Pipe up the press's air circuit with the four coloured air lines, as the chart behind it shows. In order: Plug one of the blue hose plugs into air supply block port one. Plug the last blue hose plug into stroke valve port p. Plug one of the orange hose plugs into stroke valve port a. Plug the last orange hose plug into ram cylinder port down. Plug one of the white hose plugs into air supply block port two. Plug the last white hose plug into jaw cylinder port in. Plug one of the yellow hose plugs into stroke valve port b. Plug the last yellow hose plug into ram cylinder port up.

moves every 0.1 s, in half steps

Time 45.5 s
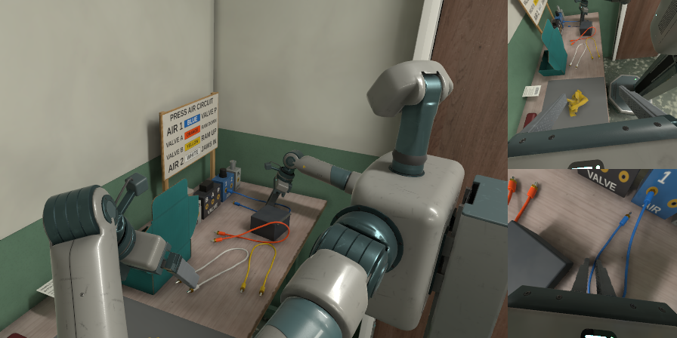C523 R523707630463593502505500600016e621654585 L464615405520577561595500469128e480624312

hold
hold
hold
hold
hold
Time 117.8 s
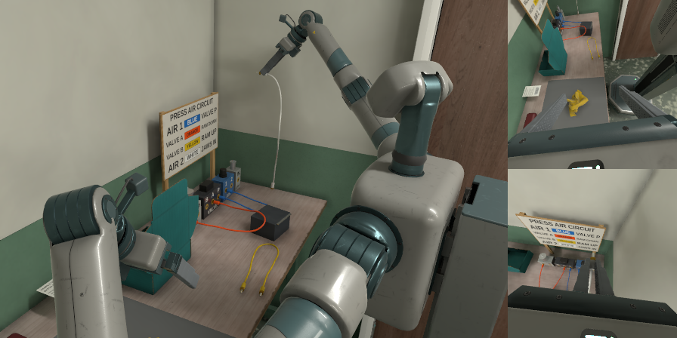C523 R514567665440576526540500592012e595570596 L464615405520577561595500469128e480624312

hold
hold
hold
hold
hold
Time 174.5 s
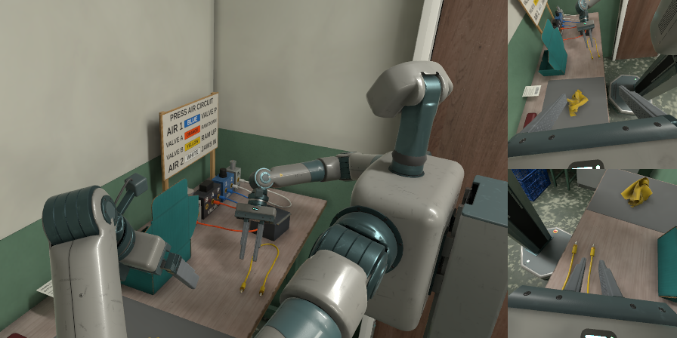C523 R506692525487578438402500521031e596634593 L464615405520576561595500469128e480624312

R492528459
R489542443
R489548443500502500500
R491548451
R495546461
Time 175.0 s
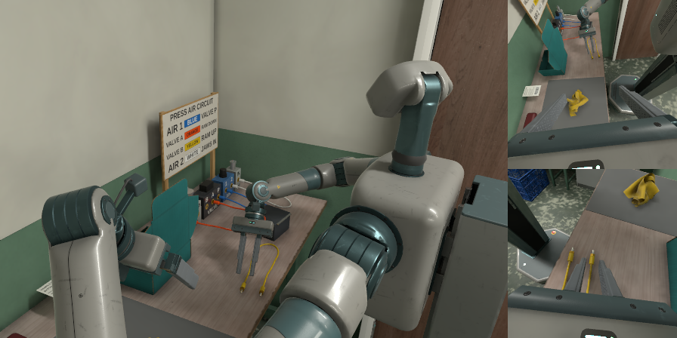C523 R504700515487578438402500521031e591640590 L464615405520576561595500469128e480624312

R497538473
R500530482
R499518490
hold
hold
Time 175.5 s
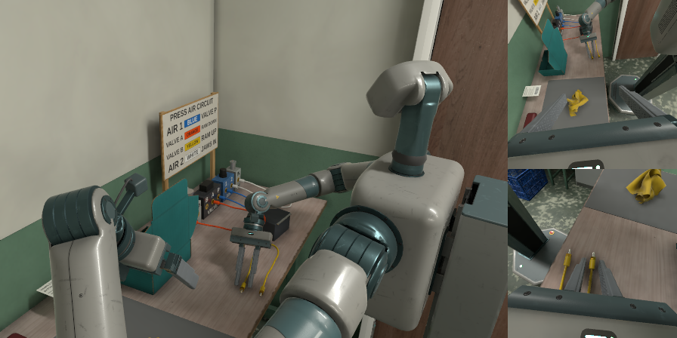C523 R503707511487578438402500522031e589644588 L464615405520576561595500469128e480624312

R501498501500500500469
hold
hold
hold
hold
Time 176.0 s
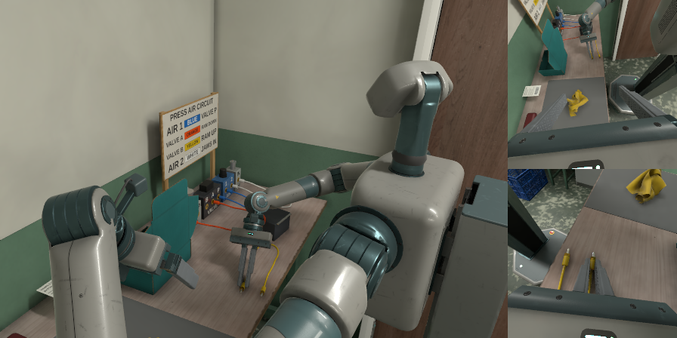C523 R503707511487578438402500522012e589644588 L464615405520576561595500469128e480624312

hold
hold
hold
hold
hold
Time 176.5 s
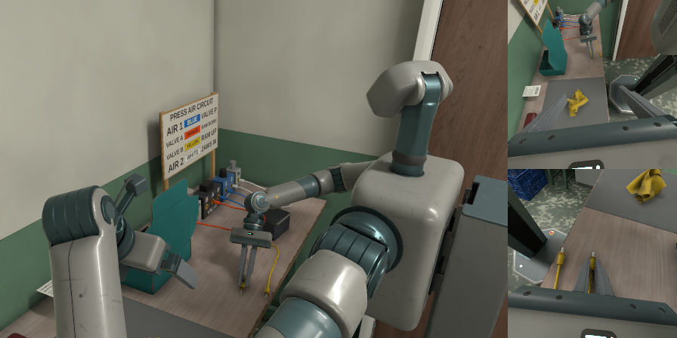C523 R503707511487578438402500522012e589644588 L464615405520576561595500469128e480624312

hold
hold
hold
hold
hold
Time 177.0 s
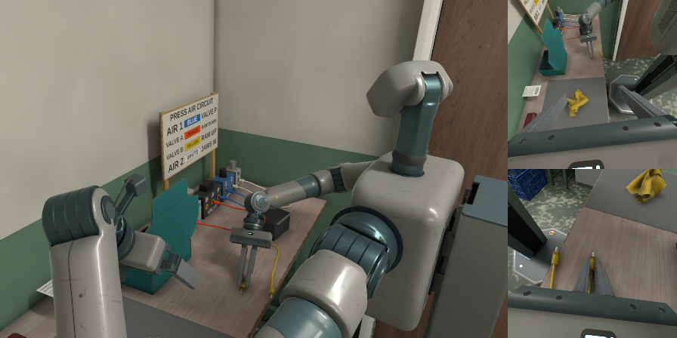C523 R503707511487578438402500522012e589644588 L464615405520576561595500469128e480624312

R503474500
R503448503
R503416506
R501398507500502500500
R498384515500512500500
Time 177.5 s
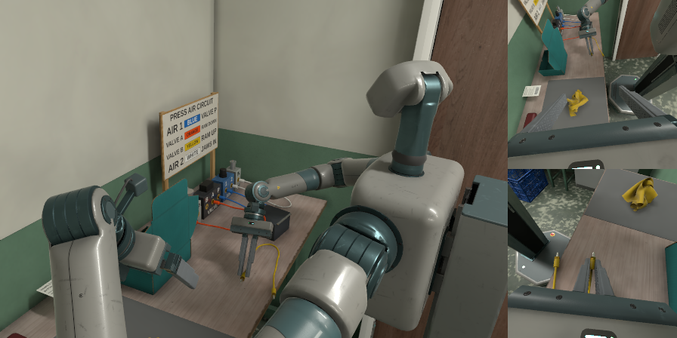C523 R503695512486578439402500522012e589638591 L464615405520576561595500469128e480624312

R494378524500524500500e517436528
R493380534500534500500e532434530
R489382545499542501500e537434526
R487388557499544501500
R486396569499546501500
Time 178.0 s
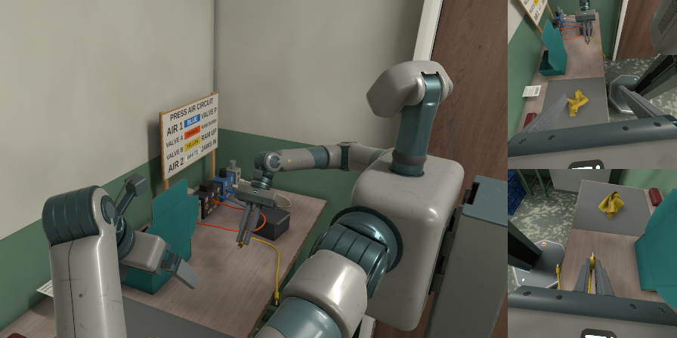C523 R501672518473578443410500543012e595624596 L464615405520576561595500469128e480624312

R483406583500546500500
R482418594500546500500
R480434607500546500500
R481448617500548500500
R479462624500548500500
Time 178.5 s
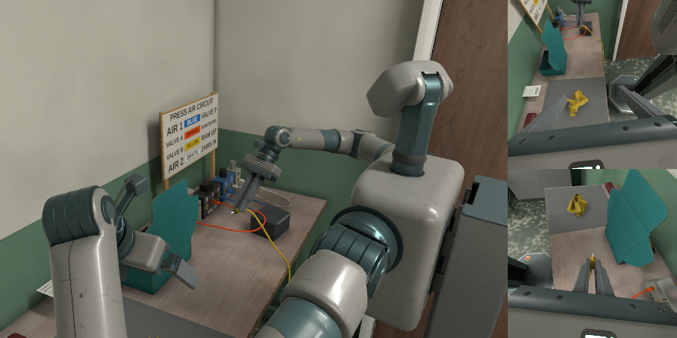C523 R496654538456578456430500571012e605615600 L464615405520576561595500469128e480624312

R480476628501548499500
R480488628501546499500
R480498631503546500500e525488501
R482508629501548501500e523488501
R482518629501548501500e517494501
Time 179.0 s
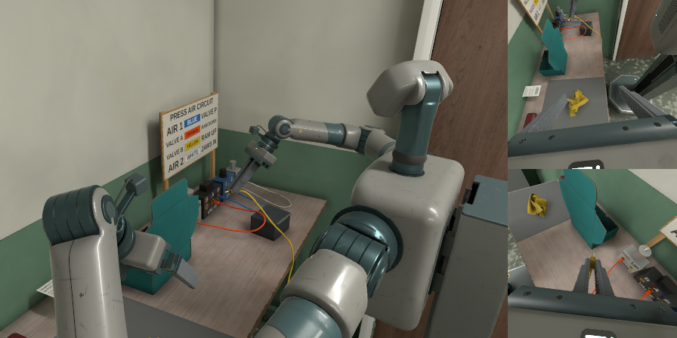C523 R490650568443578476462501592012e612611600 L464615405520576561595500469128e480624312

R482530626501548501500
R481540622501548499500
R481552617501548499500
R481564608501548499500
R481578598503548500500
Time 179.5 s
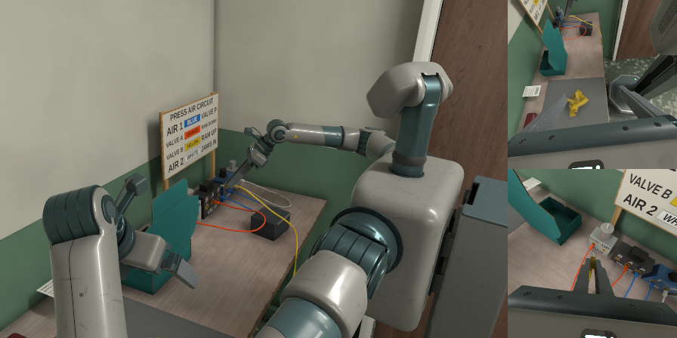C523 R486660595438579497497501600012e612613600 L464615405520577561595500469128e480624312

R480588588503548500500
R477596577503546500500
R475600565501546501500
R475600550501540501500
R472594538501534501500
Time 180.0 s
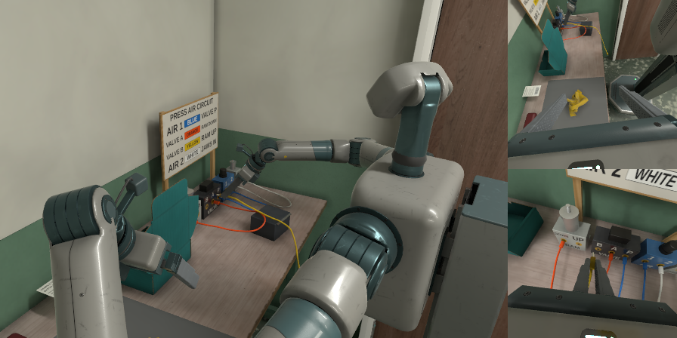C523 R480680611441579518530501595012e605623598 L464615405520577561595500469128e480624312

R473582527
R474568518501510499500
R477550513e465522488
R480534510e468514491
R488520508e479506495
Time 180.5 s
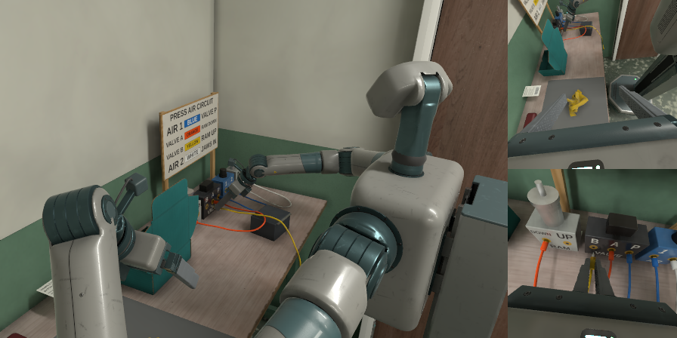C523 R474695616444579524539500592012e597630595 L464615405520577561595500469128e480624312

R493508504
hold
R500498500
hold
hold
